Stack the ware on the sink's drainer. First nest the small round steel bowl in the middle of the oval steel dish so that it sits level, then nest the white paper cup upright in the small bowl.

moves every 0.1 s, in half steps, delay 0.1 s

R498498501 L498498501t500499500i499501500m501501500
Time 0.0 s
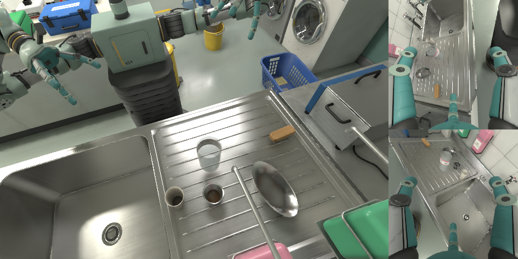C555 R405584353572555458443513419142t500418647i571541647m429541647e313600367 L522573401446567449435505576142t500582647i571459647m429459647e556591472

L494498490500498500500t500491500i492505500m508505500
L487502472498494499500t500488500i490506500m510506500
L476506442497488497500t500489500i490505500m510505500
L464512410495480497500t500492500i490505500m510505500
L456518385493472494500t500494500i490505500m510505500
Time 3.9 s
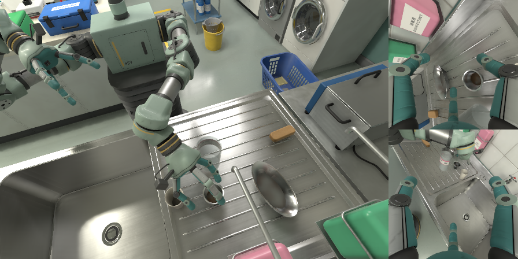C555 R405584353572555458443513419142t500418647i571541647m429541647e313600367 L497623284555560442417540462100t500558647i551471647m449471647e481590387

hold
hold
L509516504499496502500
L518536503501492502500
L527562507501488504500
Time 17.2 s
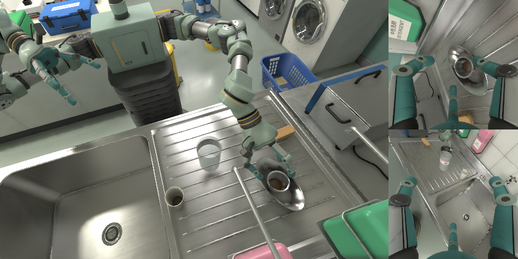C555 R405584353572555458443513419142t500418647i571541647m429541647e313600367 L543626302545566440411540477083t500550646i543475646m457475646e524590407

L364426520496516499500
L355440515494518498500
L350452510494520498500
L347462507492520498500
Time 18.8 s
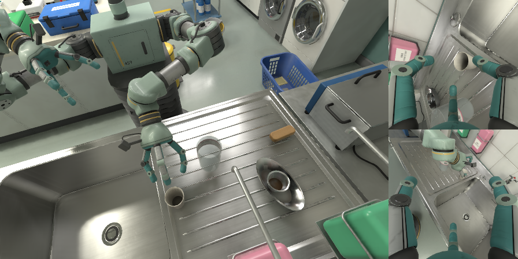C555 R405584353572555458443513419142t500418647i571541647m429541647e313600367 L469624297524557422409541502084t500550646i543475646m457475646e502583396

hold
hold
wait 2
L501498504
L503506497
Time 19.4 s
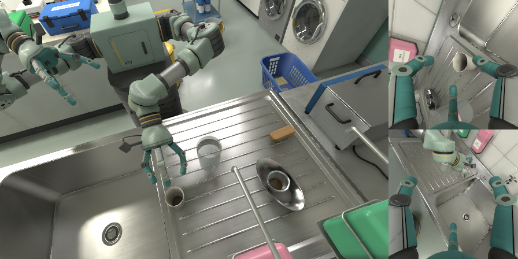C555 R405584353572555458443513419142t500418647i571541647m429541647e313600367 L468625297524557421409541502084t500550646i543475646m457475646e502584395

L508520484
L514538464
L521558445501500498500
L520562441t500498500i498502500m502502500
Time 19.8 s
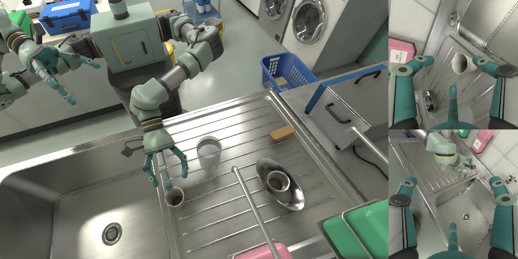C555 R405584353572555458443513419142t500418647i571541647m429541647e313600367 L470628294524557421409541502084t500550646i543475646m457475646e502586394

L518558447t500495500i494504500m506504500
L514542464t500498500i498501500m502501500
L509522482t500495500i494503500m506504500
Lt500499500i501499500m499500500
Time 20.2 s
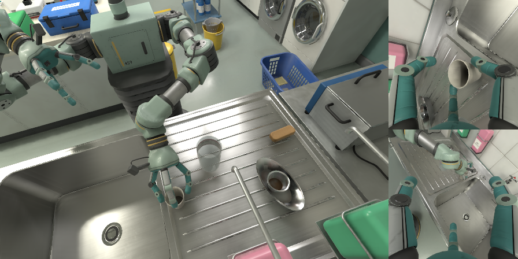C555 R405584353572555458443513419142t500418647i571541647m429541647e313600367 L472637286524557422409541502076t500547646i540477646m461477646e497594391

hold
Lt500501500
Lt500501500m499499500
hold
hold
hold
L503496503
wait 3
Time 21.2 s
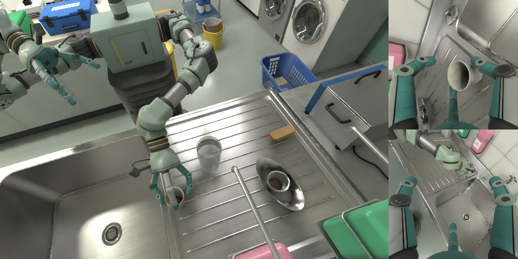C555 R405584353572555458443513419142t500418647i571541647m429541647e313600367 L472638285524557422409541502076t500546646i540477646m460477646e497596390

hold
Lt500492500i493504500m507504500
Lt500488500i490506500m510506500
Lt500488500i490506500m510506500
Lt500498500i496502500m504502500
Lm502502499
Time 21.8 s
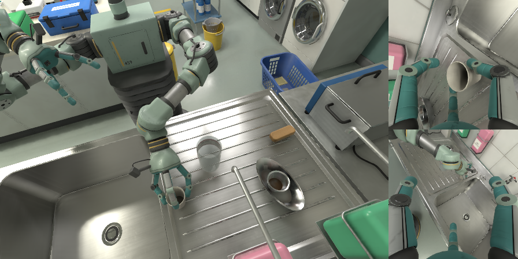C555 R405584353572555458443513419142t500418647i571541647m429541647e313600367 L473638285524557422409541502060t500537647i532481646m467480647e497596391

Lm502503499
L503488503t500495499i498501499m504504499
L505470503
L523446506
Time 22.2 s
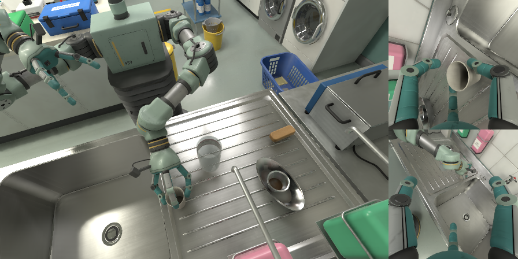C555 R405584353572555458443513419142t500418647i571541647m429541647e313600367 L473638285524557422409541502058t500538647i531482646m468481646e497596391

L551424511500498500500
L583416516502496501500
L613424520501494502500
L633440523501492502500
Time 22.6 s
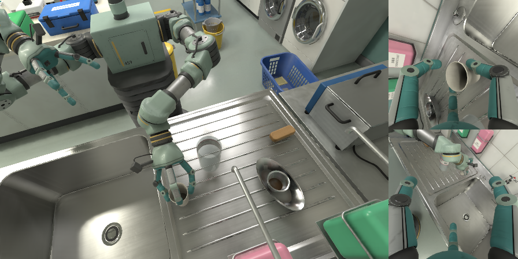C555 R405584353572555458443513419142t500418647i571541647m429541647e313600367 L478629286525557422409542502056t500536647i530483646m468481646e500591393

L645456524502492501500
L651466525500490500500
L652476526502490501500m502504499
L652484526500490500500
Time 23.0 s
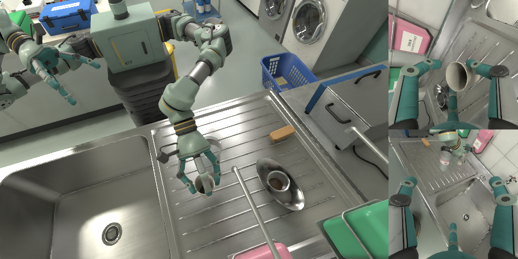C555 R405584353572555458443513419142t500418647i571541647m429541647e313600367 L498622289527558423409541499055t500536646i530483646m469481646e511587399

L654490526502490501500
L654494526502490501500
L654500526502490501500
L652504526500490500500
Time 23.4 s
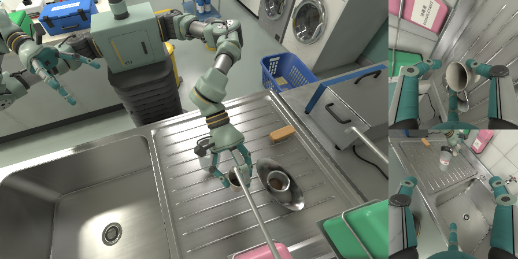C555 R405584353572555458443513419142t500418647i571541647m429541647e313600367 L521620292531559425409541494055t500536646i530483646m468481646e520587405

L648510527500492500500
L632516525500492500500
L608520520
L574520516
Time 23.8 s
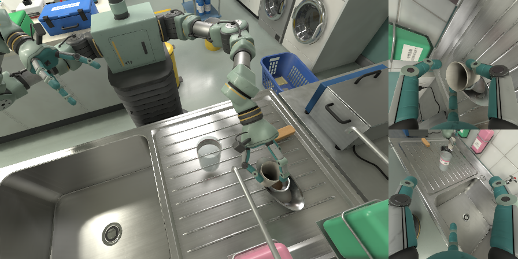C555 R405584353572555458443513419142t500418647i571541647m429541647e313600367 L543621296534559427409541490055t500536646i530483646m468482646e527590410

hold
hold
hold
hold
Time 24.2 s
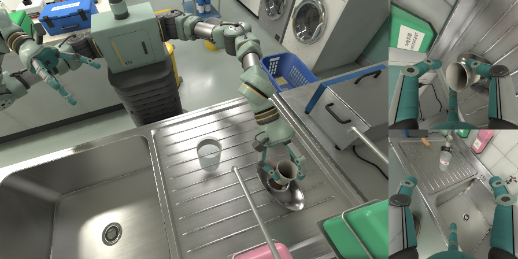C555 R405584353572555458443513419142t500418647i571541647m429541647e313600367 L552624297535559428409540489055t500536646i530483646m468482646e529593411

L499498502
hold
hold
hold
L495510503
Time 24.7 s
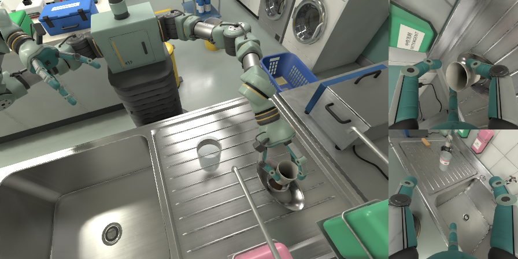C555 R405584353572555458443513419142t500418647i571541647m429541647e313600367 L553624297535559428409541489055t500536646i530483646m468482646e529593411

L493524502
L491544502
L493554502
L495554503
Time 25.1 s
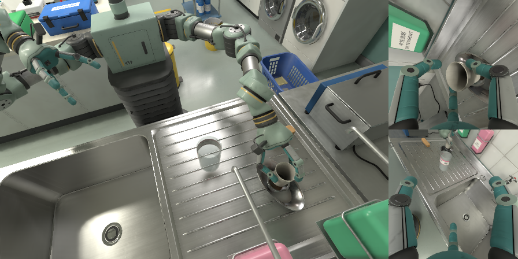C555 R405584353572555458443513419142t500418647i571541647m429541647e313600367 L552628297535559428409541489055t500536646i530483646m468482646e529595411

L497546503
L499536504
L499524504t500498500m501503500
L499514502t500499500m500501500
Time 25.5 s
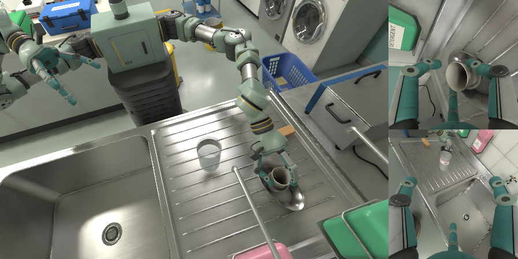C555 R405584353572555458443513419142t500418647i571541647m429541647e313600367 L551635297535559428409541489055t500536646i530483646m468482646e530599411

Lt500501500i501500500m499500500
L502498501t500502500i502499500m498499500
Lt500504500i504498500m497499500
Lt500504500i504497500m496498500
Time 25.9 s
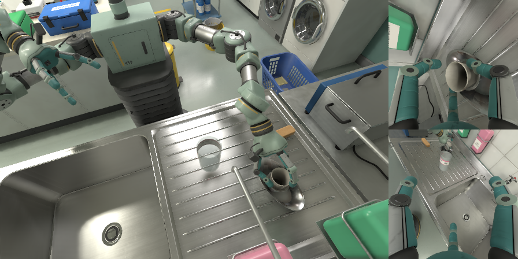C555 R405584353572555458443513419142t500418647i571541647m429541647e313600367 L551637297535559428409541489059t500538647i531482646m467480647e530600410

L499494502t500512500i511493501m490494500
Lt500510500i510494501m491495500
L499492502
Li504498500
